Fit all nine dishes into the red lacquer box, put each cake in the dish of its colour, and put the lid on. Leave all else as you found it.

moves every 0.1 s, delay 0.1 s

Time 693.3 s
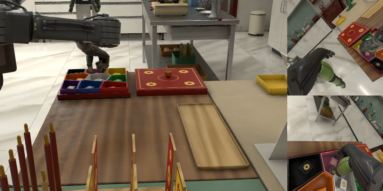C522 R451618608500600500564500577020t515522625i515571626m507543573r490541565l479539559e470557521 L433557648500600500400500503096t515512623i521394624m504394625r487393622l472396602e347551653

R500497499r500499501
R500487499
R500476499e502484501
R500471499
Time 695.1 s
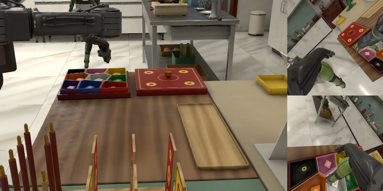C522 R451605608500600501564500577096t515488623i524605624m506604625r490540566l478539560e471549520 L433557648500600501400500503096t515512623i521394624m504394625r487393622l472396602e347550653

R500498499t500508502i500494501m500495500
R506490498t500518502i500484502m500489500
R514480496i500485501m500489500
R532480493500501500500t500512500i500488500m500488500
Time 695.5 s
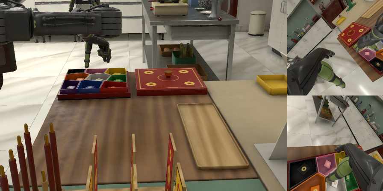C522 R453603607500600500564500577083t515499625i524595626m506598625r490540566l478539560e472547519 L433557648500600500400500503096t515512623i521394624m504394625r487393622l472396602e347550653

R548486490t500510500i500490500m500488500e510491480
R559492489500501500500t500511500i500489500m500488500e511493475
R562496488500501500500t500505500i500495500m500489500
R563499487t500503500i500495500m500495500
